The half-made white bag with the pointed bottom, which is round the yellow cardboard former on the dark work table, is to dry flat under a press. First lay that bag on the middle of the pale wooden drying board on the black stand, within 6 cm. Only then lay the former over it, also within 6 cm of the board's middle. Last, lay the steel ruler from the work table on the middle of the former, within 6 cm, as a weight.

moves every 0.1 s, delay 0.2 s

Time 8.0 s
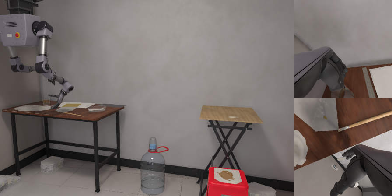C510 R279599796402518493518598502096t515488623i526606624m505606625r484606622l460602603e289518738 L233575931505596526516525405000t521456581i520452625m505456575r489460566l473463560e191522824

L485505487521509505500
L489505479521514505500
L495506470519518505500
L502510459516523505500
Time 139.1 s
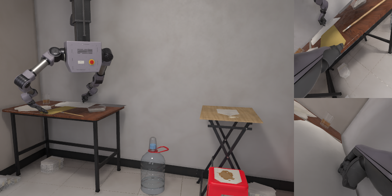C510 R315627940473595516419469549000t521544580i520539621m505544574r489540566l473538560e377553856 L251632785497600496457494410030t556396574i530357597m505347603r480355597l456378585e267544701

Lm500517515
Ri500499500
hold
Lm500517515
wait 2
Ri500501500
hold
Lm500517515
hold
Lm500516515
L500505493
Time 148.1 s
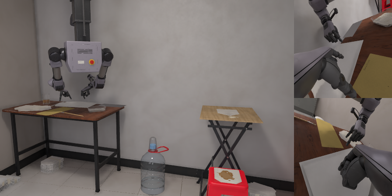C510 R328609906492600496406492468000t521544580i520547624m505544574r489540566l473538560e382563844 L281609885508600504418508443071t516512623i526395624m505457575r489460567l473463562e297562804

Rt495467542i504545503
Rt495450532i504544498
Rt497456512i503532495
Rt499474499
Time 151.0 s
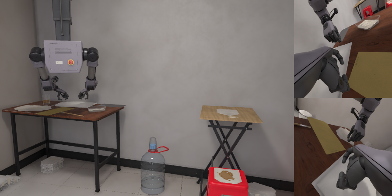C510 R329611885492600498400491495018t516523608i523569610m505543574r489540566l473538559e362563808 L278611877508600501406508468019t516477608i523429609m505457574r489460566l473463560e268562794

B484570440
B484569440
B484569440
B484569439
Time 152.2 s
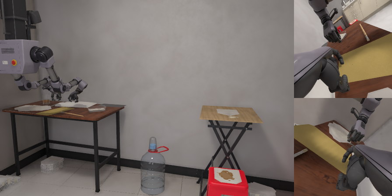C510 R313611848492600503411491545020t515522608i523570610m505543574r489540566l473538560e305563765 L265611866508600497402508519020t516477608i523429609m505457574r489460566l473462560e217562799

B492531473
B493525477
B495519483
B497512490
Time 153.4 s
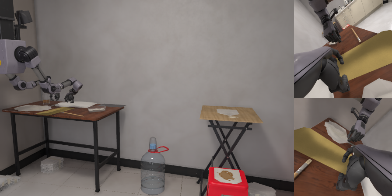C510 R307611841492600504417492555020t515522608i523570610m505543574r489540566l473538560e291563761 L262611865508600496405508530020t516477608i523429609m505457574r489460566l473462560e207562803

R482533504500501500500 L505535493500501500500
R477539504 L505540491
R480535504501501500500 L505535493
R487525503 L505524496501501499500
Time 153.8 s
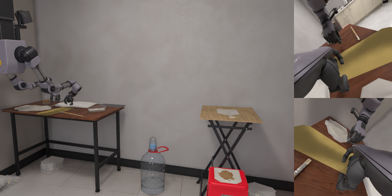C510 R302620842492600503417491556020t515522608i523570610m505543574r489540566l473538560e288563762 L263620863508600496405508531020t516477608i523429609m505457574r489460566l473462560e208562803

R492515501 L503514497
R496507501 L502507498
hold
hold
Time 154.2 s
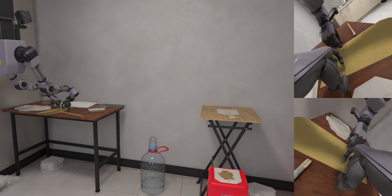C510 R296630843492600504418491556020t515522608i523570610m505543574r489540566l473538560e286563762 L265630861508600496406509532020t516477608i523429609m505457574r489460566l473462560e208561804

hold
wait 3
L501499501
hold
hold
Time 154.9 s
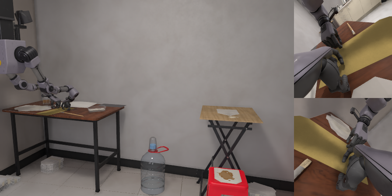C510 R296630843492600504418491556020t515522608i523570610m505543574r489540566l473538560e286563762 L265630861508600497406509532020t516477608i523429609m505457574r489460566l473462560e208561804

hold
R500501500 L500502499
R499503501 L500503499
R498503501 L501504499
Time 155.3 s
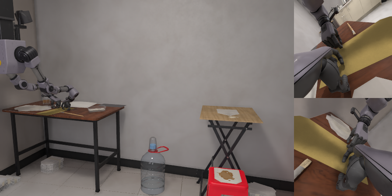C510 R296630843492600504418491556020t515522608i523570610m505543574r489540566l473538560e286563762 L265630861508600497406509532020t516477608i523429609m505457574r489460566l473462560e209561804

R498503501 L502504500
R497502501 L502502499
R496501502 L503501498
hold
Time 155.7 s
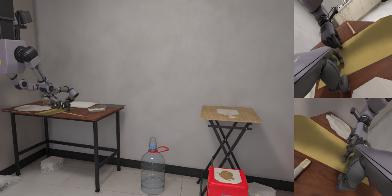C510 R296631844492600504418491556020t516522608i523570610m505543574r489540566l473538560e285562763 L266631861508600497406509532020t516477608i523429609m505457574r489460566l473462560e209560805

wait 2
R499501500 L500501499
R497501501 L502501498t500501500
R495501502 L504501497
R494501502 L505501496
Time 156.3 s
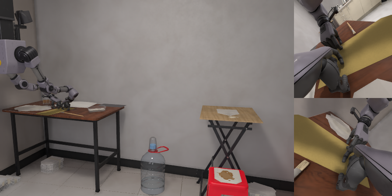C510 R295631844492600504418491556020t516522608i523570610m505543574r489540566l473538560e285562763 L266631861508600497406509532020t516478608i523429609m505457574r489460566l473462560e210560804

Rt499502500 Lt500499500
L503502497t500497500
Rt499504499
hold
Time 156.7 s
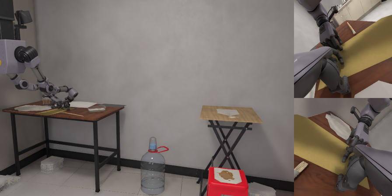C510 R294631845493600504418492556022t516520609i523570610m505543574r489540566l473538560e284562764 L267631861508600497406508532023t515481609i523429609m505457574r489460566l473462560e210560804

Rt500505499 Lt500495499
Rt500506499 Lt500494499
Rt500507499
R496501501 L503501497t500493499
R496498502t500508499 L503498497t501492499
R496496502t500509499 L503496497
R496495502t501510498 L504495498t502491498
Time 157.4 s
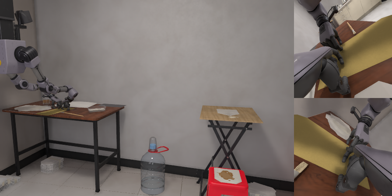C510 R294631845493600504418492557023t515519609i523570610m505543574r489540566l473538560e284562764 L267631860508600497406508532023t514481609i523429609m505457574r489460566l473462560e210560804

R496494502 L505494498t502490498
R496494502t502511497 L505494498t502489498
R496494502t503512496 L505494497t502488497
R495495502t503513496 L504494497t503487497
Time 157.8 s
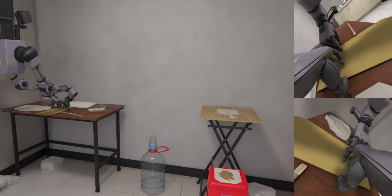C510 R294629845493600504418492557024t514518610i523570610m505543574r489540566l473538560e284563763 L267629860508600497406508532024t514482609i523429609m505457574r489460566l473462560e210561803

R495496502 L505495497t503487496
R495497502 L505497498
Rt502513497
Lt503487497
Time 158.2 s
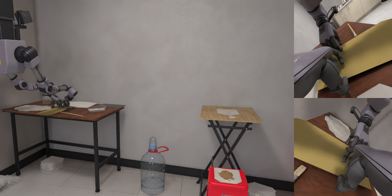C510 R294627845493600504418492556024t515518609i523570610m505543574r489540566l473538560e283563763 L267627860508600497406508532024t514482610i523429609m505457574r489460566l473462560e210561802

hold
B504500500
Rt502513497 B517500500
B533501500
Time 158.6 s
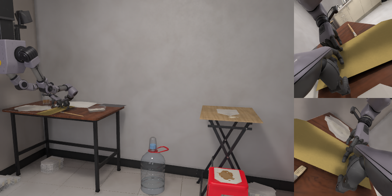C510 R294627845493600504418492556024t515518609i523570610m505543574r489540566l473538560e283563763 L267627860508600497406508532024t515482609i523429609m505457574r489460566l473462560e210561803

Rt502513498 Lt502486498 B544502500
B545503500
B537502500
Rt502514497 B523501500
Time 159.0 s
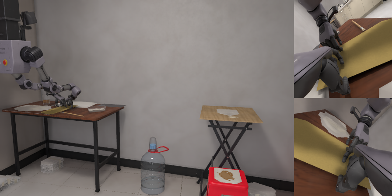C510 R301626862493600505418492556024t515518610i523570610m505543574r489540566l473538560e290563779 L275627877508600497406508532024t515482610i523429609m505457574r489460566l473462560e217561818

Lt503487497
Lt503488497
Rt501513497
Lt502488497
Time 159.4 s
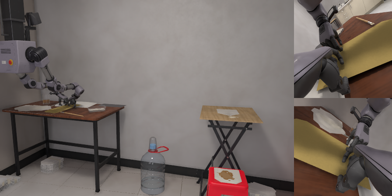C510 R303627866493600504418492556024t515518611i523570610m505543574r489540566l473538560e293563784 L277627882508600497406508532024t515482611i523429609m505457574r489460566l473462560e219561824

hold
hold
Rt502512497 Lt502489497
hold
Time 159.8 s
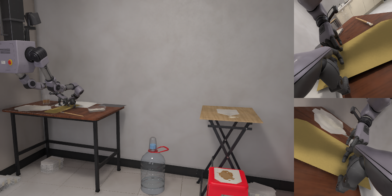C510 R303627866493600504418492556024t514518611i523570610m505543574r489540566l473538560e292563784 L276627881508600497406508532024t515482611i523429609m505457574r489460566l473462560e219561823

hold
hold
Lt502489497
Rt501511497 Lt502490497
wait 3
R496503502 L504503497
R496506501 L504506497
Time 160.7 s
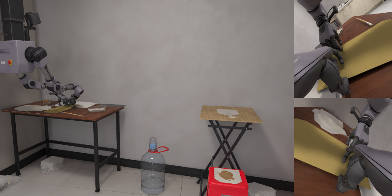C510 R303627866493600504418492556024t514518611i523570610m505543574r489540566l473538560e292563784 L277627881508600497406508532025t515483610i523429609m505457574r489460566l473462560e219561823

R498506501t502510497 L502506499
R500504500 L499504500
R502502499 L497501501
R504500497 L495500499t501492498
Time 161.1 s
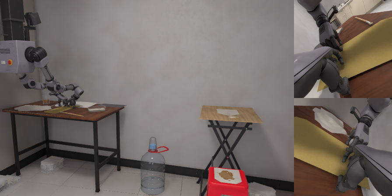C510 R303629866492600504418491556023t515519610i523570610m505543574r489540566l473538560e293562784 L276630881508600497406508532024t515481610i523429609m505457574r489460566l473462560e219561824

R502500496t501506498 L495500496t501494498
R499500494 L496500493t501497499
R497500493t500502499 L496500492t501499499
R496500493t500501500 L496500492
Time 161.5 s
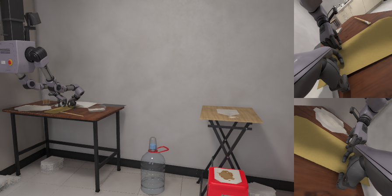C510 R304630864492600505418491556017t516525608i523570610m505543574r489540566l473538560e293564783 L274630880508600497406509532018t516475608i523429609m505457574r489460566l473462560e217563822

R496501493t499500500 L496500492t500501500
R496501493t500499500 L496500492
R497500493 L496501492
R497500492t500498500 L496500493t499501500
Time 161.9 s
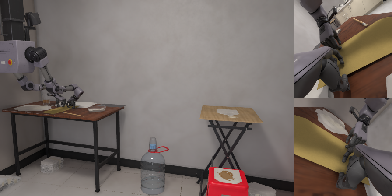C510 R303630861492600505418491556017t515525608i523570610m505543574r489540566l473538560e291566779 L272630877508600497406509532018t516476608i523429609m505457574r489460566l473462560e216566817

R497500493t500498500 L496500493
R497501494 L496500493
R499500496 L497501495t500501500
hold
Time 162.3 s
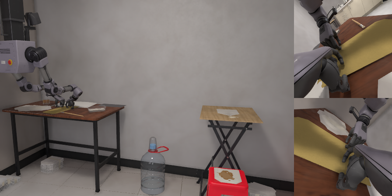C510 R301630858492600504418491556019t516523608i523570610m505543574r489540566l473538560e289568776 L270630874508600497406509532019t515477608i523429609m505457574r489460566l473462560e214568814

hold
hold
R499500498 L499500498
R499500496500500501500 L498499496499500499500
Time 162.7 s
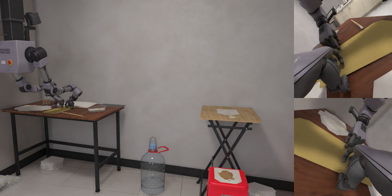C510 R301630857492600505418491556019t516523608i523570610m505543574r489540566l473538560e289568776 L270630873508600497406509532020t515478608i523429609m505457574r489460566l473462560e214568813

R498501496501500501500 L497500495
R499500496501500501500 L497500496500500499500
R499499496501500501500 L498499496500500498500
R499500496501500501500 L498500496499500498500
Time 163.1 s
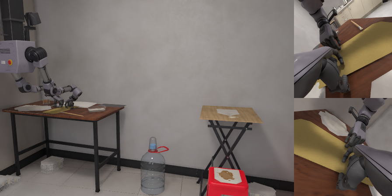C510 R300630856491599505418490556019t516523608i523570610m505543574r489540566l473538560e288569774 L269630871509599496406510532020t515478608i523429609m505457574r489460566l473462560e213569811

R499501496501500502500 L497500496
R499501497 L497500496499500499500
R499502499 L498501496
R499503500 L498502498500500499500
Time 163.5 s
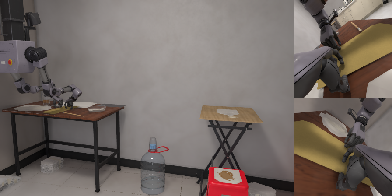C510 R300630854489599507418487556019t516523608i523570610m505543574r489540566l473538560e288570772 L268630869512599495406512532020t515478608i523429609m505457574r489460566l473462560e211571810

R498502501 L501502498
R497501502 L503501498
hold
L501500500
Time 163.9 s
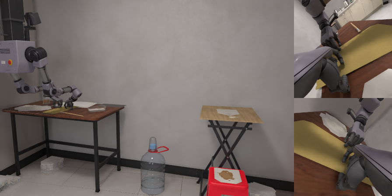C510 R299631854489599507418487556019t516523608i523570610m505543574r489540566l473538560e288570772 L268630868513599495406514532020t515478608i523429609m505457574r489460566l473462560e211571809

hold
Rt500499501
hold
R499500500
R498500500 L501499499
hold
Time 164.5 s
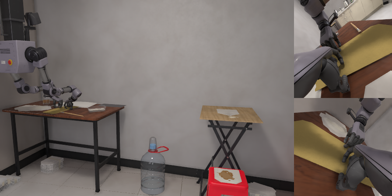C510 R299631855489599507418487556019t516522608i523570610m505543574r489540566l473538560e288570772 L269630868513599495406514532020t515478608i523429609m505457574r489460566l473462560e211571809

L501500499
Rt500501500
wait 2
Lt500499500
R499501501 L501500499
R498501501t500502499 L502500499t501498500
R497500502 L503500499
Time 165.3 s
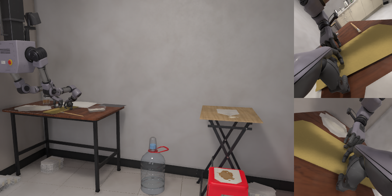C510 R299631855489599507418487556021t515521609i523570610m505543574r489540566l473538560e287570772 L269630868513599495406514532021t515479609i523429609m505457574r489460566l473462560e211571808

R496500502 L503500499t501497499
R496500502t500503500 L503500498t501496498
L503500498t501495498
R496501501t501505499 Lt501494498
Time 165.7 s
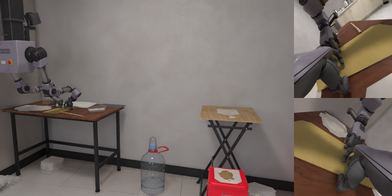C510 R298631855489599506418488556022t515520609i523570610m505543574r489540566l473538560e287570773 L269630868512599495406513532023t515481609i523429609m505457574r489460566l473462560e212571808

L503500498t501493498
Rt501506499 Lt501492498
Rt501507499
Lt501491498
R497501501t501508498 Lt501490497
Rt502509498 L501500499
R498501501 L500500499t501489497
R499500500t502510498 L499500500
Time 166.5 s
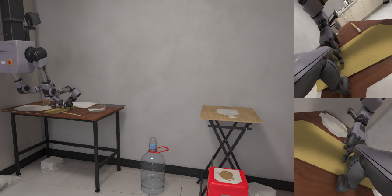C510 R298631855489599506418488556022t515519608i523570610m505543574r489540566l473538560e287570773 L269630868512599495406513532023t515481609i523429609m505457574r489460566l473462560e212571808

L499500500t501490497
R499500500 L500501500
L501502499t501492498
Rt501508498 L503501498t502493499
